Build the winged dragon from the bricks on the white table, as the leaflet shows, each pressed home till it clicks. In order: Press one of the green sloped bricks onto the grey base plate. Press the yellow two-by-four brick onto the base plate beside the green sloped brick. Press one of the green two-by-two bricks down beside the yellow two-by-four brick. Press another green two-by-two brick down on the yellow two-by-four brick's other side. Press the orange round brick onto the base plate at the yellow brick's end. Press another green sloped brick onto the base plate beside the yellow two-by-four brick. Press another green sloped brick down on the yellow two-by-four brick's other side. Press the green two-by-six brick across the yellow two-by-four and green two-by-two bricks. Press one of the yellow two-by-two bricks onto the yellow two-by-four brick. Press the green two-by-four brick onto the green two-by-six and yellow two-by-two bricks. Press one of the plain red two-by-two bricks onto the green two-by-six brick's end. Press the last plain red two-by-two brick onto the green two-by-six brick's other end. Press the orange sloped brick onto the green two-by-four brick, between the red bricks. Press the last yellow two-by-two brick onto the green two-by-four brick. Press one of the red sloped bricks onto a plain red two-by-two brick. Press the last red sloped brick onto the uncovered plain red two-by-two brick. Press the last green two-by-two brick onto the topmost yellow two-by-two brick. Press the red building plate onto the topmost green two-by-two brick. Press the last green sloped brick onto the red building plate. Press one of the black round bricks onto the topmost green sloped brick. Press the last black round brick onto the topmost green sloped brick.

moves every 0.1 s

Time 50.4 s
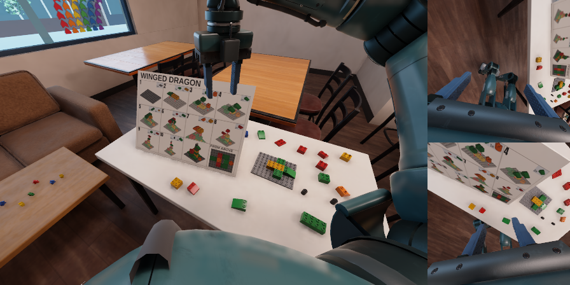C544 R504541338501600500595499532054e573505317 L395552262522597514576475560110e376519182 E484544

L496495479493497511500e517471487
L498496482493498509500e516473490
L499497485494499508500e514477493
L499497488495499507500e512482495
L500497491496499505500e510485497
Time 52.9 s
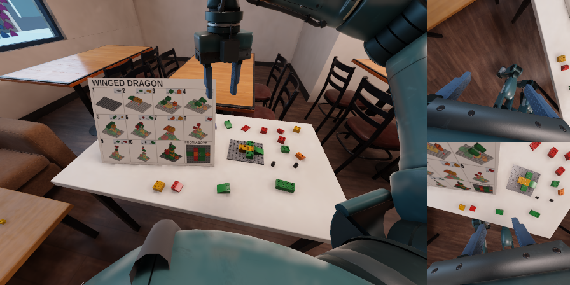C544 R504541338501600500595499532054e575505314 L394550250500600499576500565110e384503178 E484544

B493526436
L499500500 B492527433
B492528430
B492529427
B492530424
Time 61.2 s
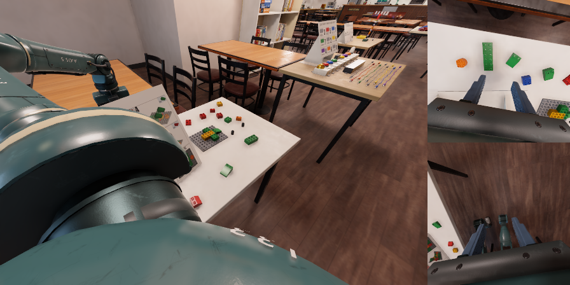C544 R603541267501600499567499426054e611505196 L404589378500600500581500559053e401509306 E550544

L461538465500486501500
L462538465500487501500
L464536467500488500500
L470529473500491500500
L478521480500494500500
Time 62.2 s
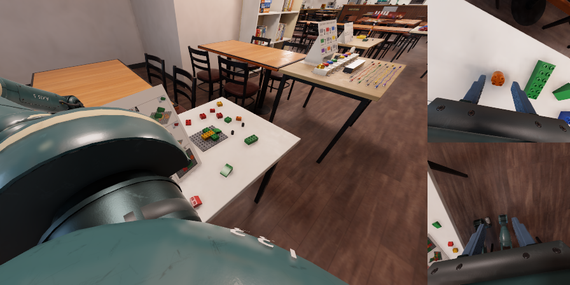C544 R603541267501600499567499426054e611505195 L380614355500600500561500579053e396513297 E550544

L502504498
L503508497
L502514498
L501518499
L500515500
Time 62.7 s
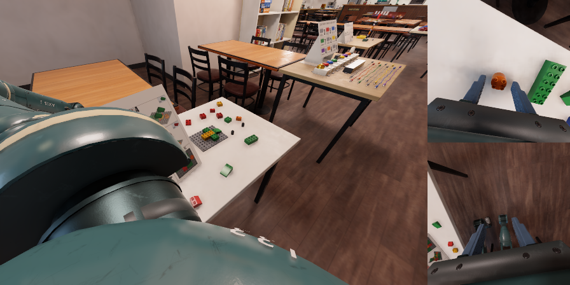C544 R603541267501600499567499426054e611505195 L381620354500600500561500579053e396516299 E550544

L500510500
hold
L500501500
L500500500499500500460
L500500500499500500460
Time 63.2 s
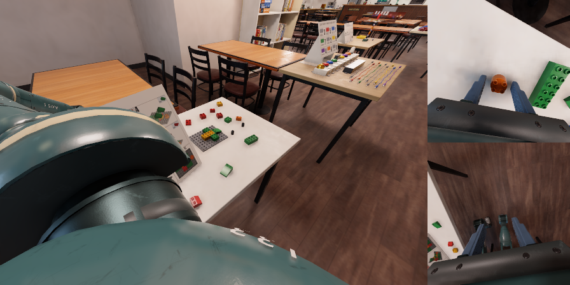C544 R603541267501600499567499426054e611505196 L381622354500600499561501579047e396517300 E550544

L500500500500500500460
L500500500500500500460
L500500500500500500466
hold
hold
hold
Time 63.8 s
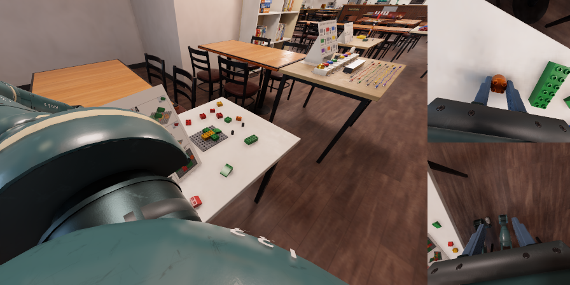C544 R603541267501600499567499426054e611505196 L381622354500600500561501579030e396517300 E550544

L501490502
L502478504
L503460507
L504446509500501500500
L505439510500502500500
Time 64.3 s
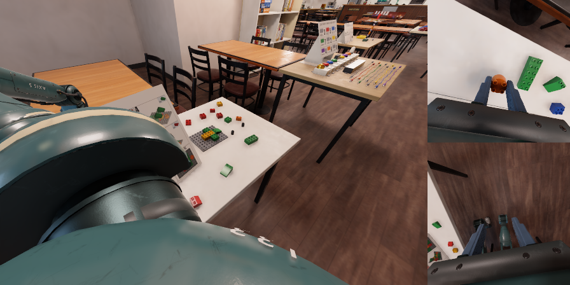C544 R603541267501600499567499426054e611505196 L382603358499600500562501578030e397509296 E550544

L506439511
L507440514500501499500
L510440516500502499500
L515442518
L519444520500502500500
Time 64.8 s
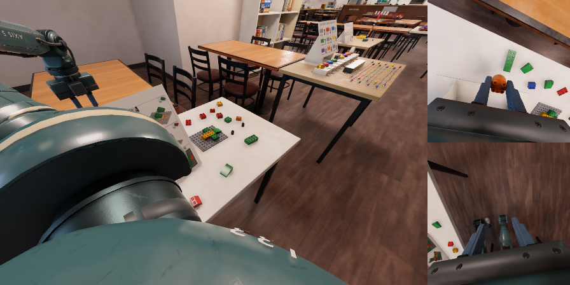C544 R603541267501600499567499426054e611505196 L388570366500600500564500577030e402498294 E550544

L526448523500502500500
L532453525499502500500
L539460527499502499500
L544467529500502499500
L549476531501502499500
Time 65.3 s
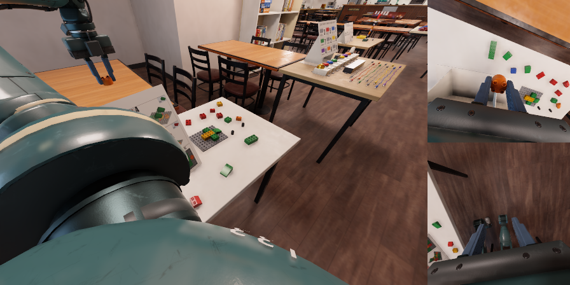C544 R603541267501600499567499426054e611505196 L408547380499600500567501574030e411492304 E550544

L552483531500502500500
L554491531500502500500
L555498530500502499500
L555506530501502499500
L554513529501502499500e530504531
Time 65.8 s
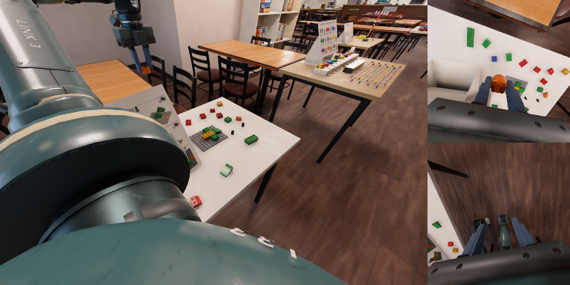C544 R603541267501600499567499426054e611505196 L437546397499600499570501571030e424492322 E550544

L553520527501502499500
L552526524501502500500
L550534517501502499500
L547540510501502499500
L542545500501502499500
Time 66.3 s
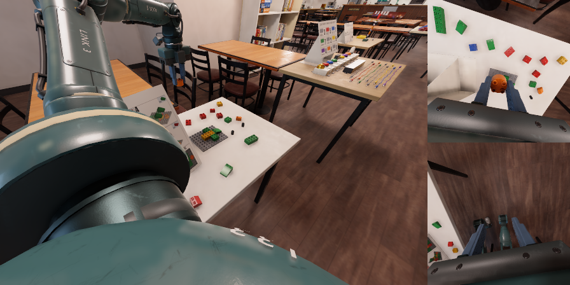C544 R603541267501600499567499426054e611505195 L464563406499600500573501568030e439496335 E550544

L536549491500502499500
L528552483500502499500e505505505
L521554477501502500500
L515553471501502500500
L510553467
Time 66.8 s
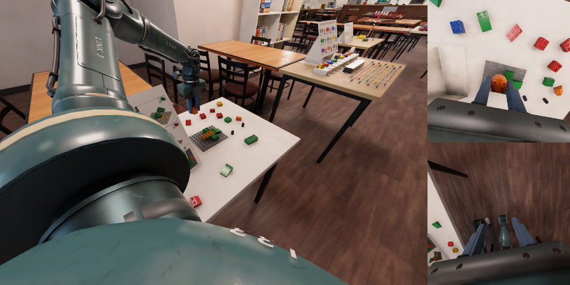C544 R603541267501600499567499426054e611505195 L477592394499600500575501566030e442500339 E550544

L507551466500502499500
L505549467
L505540472e509505506
L503529480500501500500
L502515489
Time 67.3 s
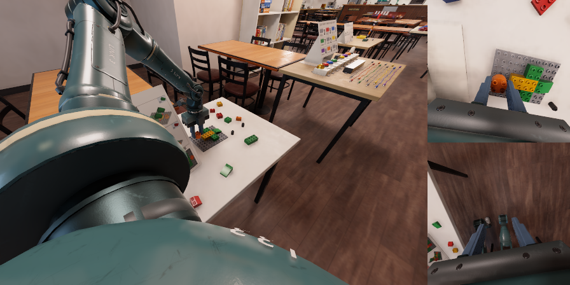C544 R603541267501600499567499426054e611505195 L479613380499600500577500564030e445503341 E550544

hold
hold
hold
L499506500500503500500
L498511499500505500500
L499513499
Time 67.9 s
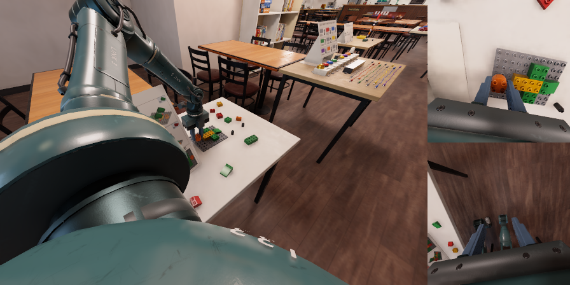C544 R603541267501600499567499426054e611505196 L479615379499600500579500562030e445505342 E550544

L500511500500501499500
L500507501
L500505501
L500503500
L500504500
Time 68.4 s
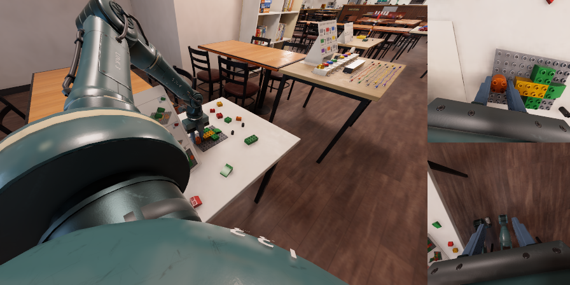C544 R603541267501600499567499426054e611505195 L479620379500600500580500560030e445508344 E550544

L500507500
L500510500500500500500
L500510500
hold
hold
L500504500
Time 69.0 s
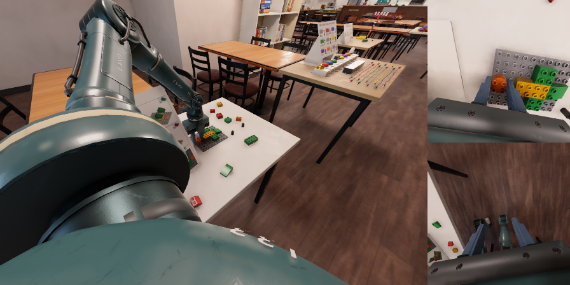C543 R603541267501600499567499426054e611505196 L479621380500600500580500560030e446509345 E550544

L500501500500500500510
L500500500500500500503
L500500500500500500507
L500498500
L500496500
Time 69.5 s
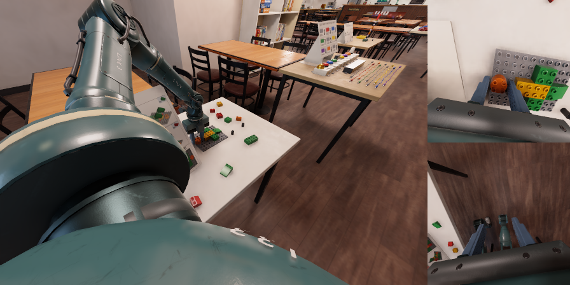C544 R603541267501600499567499426054e611505195 L479620380500600500580500560040e446508344 E550544

L500488500
L500478503500499500480
L497466517500493500500
L492459531500487500500
L478460537500481500500e493492493
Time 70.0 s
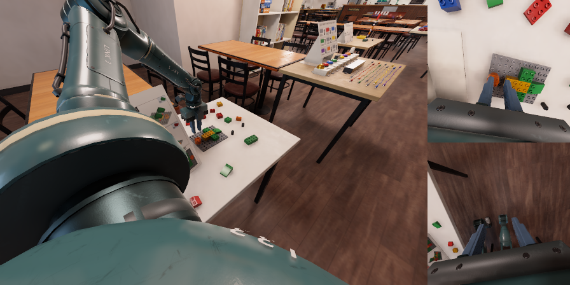C544 R603541267501600499567499426054e611505196 L478606387500600500574500568020e442504341 E550544

L464468536500476500500
L451481530500474500500
L442494521500473500500
L438505510500471501500
L437513500500471501500
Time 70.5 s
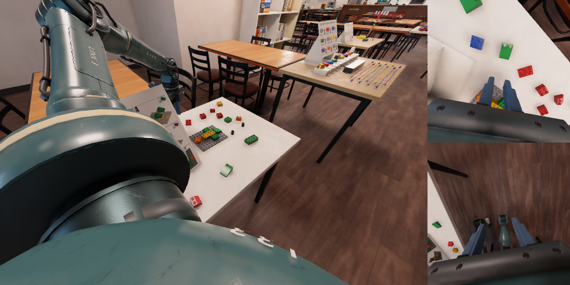C544 R603541267501600499567499426054e611505195 L451598400500600500533500595020e433505337 E550544

L437517494500472500500e483505493
L438518491500473500500
L439519490500474501500
L442519491500477501500
L452515494500483501500
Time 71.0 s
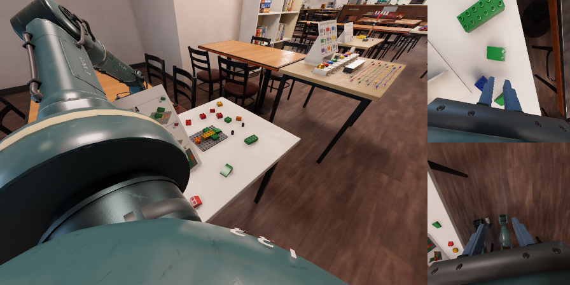C544 R603541267501600499567499426054e611505195 L417607395500600500484500599020e424510334 E550544

L466510496500489501500
L483505498
hold
L500500500500500500500
L500500500
hold
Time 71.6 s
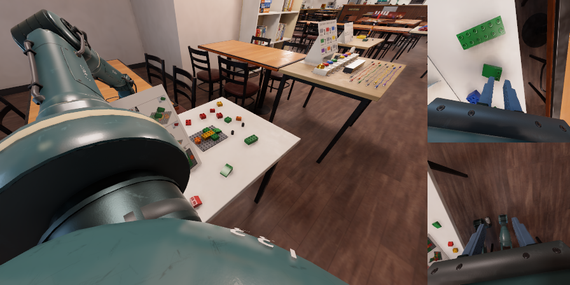C544 R603541267501600499567499426054e611505195 L408610394500600500474500596020e422513334 E550544

L500501500
L500504499
L500508498
L500514499
L500517500
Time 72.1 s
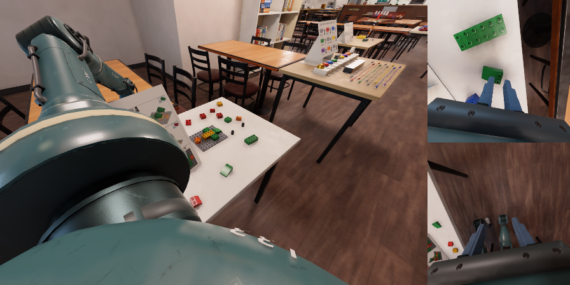C544 R603541267501600499567499426054e611505196 L408615394500600500474500597020e422515334 E550544

L500515500
L500510500
L500505500
hold
hold
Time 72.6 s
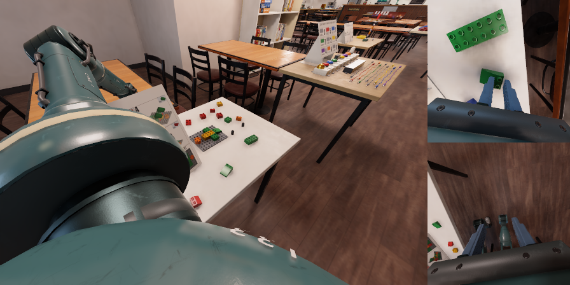C544 R603541267501600499567499426054e611505196 L408618394500600500474500597020e421518335 E550544

L500500500500500500480
hold
hold
hold
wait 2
L500491500
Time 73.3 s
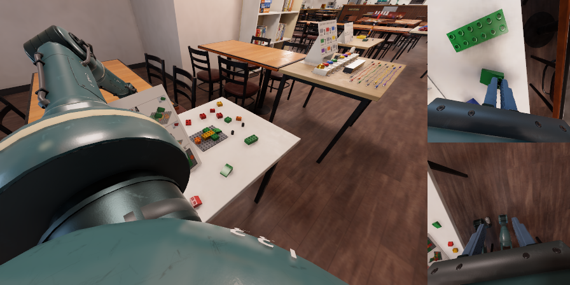C544 R603541267501600499567499426054e611505196 L408618394500600500474500597008e421518335 E550544

L501479500500501500500
L504463500500505500500
L509452500500511500500
L522451500499516500500
L537457500499519500500e513469491
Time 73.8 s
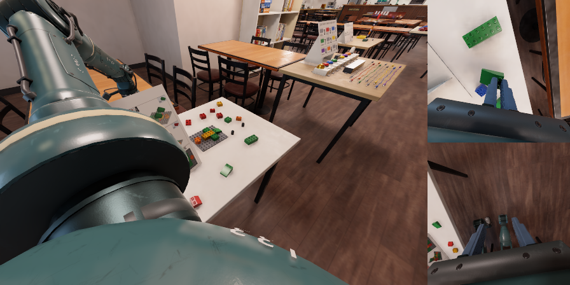C544 R603541267501600499567499426054e611505196 L411601394499600501485499599008e423504331 E550544

L549471500500521500500e516475496
L556484500500522499500e516483500
L560496500499523499500e515493505
L561503501499523500500
L561508501500523500500
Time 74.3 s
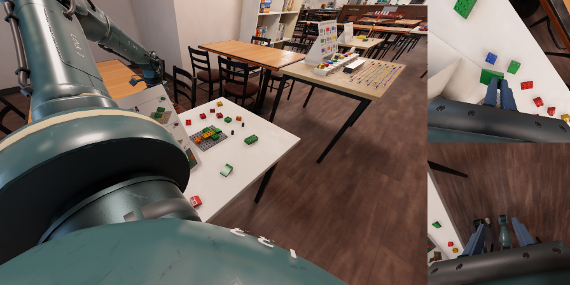C544 R603541267501600499567499426054e611505196 L443591394499600499530501595008e432496332 E550544

L560510500500523499500
L559514500500523499500
L558518501500522499500e525511518
L555523501500520499500e529514519
L549528501500518499500e529518518
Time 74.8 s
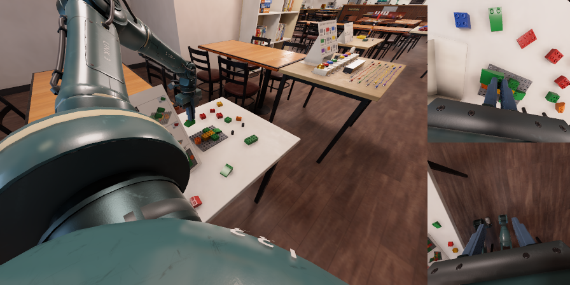C544 R603541267501600499567499426054e611505196 L475600395499600499566501575008e445502341 E550544

L532528500501513499500e521517514
L515524501501508499500e512514509
L505513501
L501504501500501499500
hold
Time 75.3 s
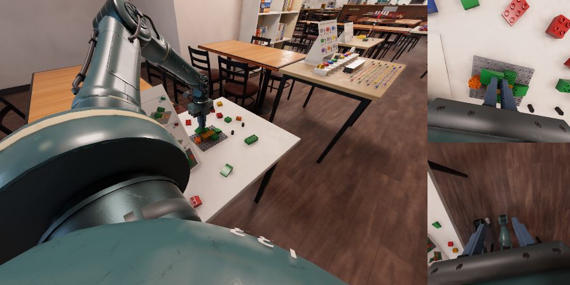C544 R603541267501600499567499426054e611505195 L484610395500600499576500565008e452508345 E550544

hold
L499507500
L500513501
L501514501
L502511500
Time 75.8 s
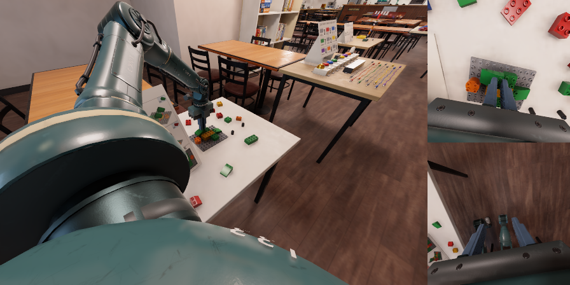C544 R603541267501600499567499426054e611505195 L485614395500600499576500565008e453511347 E550544

L501508499
L501505500
hold
hold
hold
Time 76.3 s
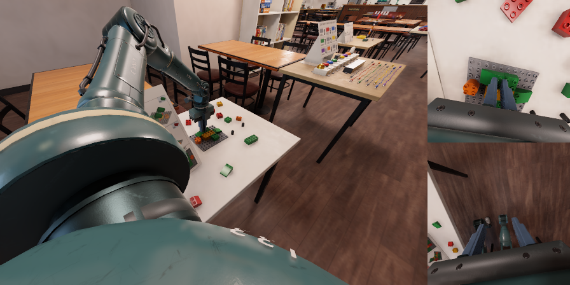C544 R603541267501600499567499426054e611505196 L485616395500600500576500565008e454512347 E550544

L500500500500500500510
L500500500500500500508
hold
hold
L500497500
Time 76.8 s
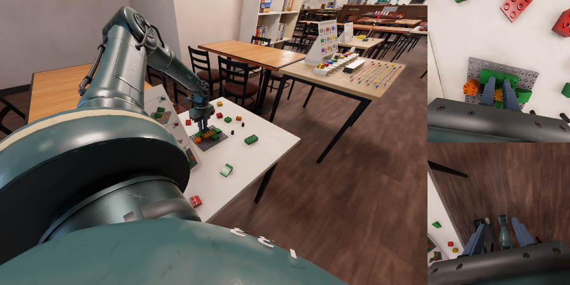C544 R603541267501600499567499426054e611505196 L485616395500600500576500565016e454512347 E550544

L498494499
L489496491
L482500484501500501500
L486505487
L495508496
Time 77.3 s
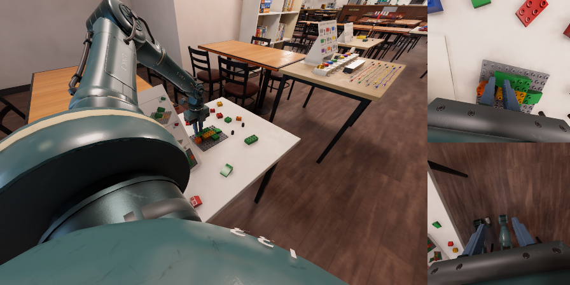C544 R603541267501600499567499426054e611505196 L480616390500600501576500565016e449509345 E550544

L499510500
L500510500
L499512500
L499514500
L499513500
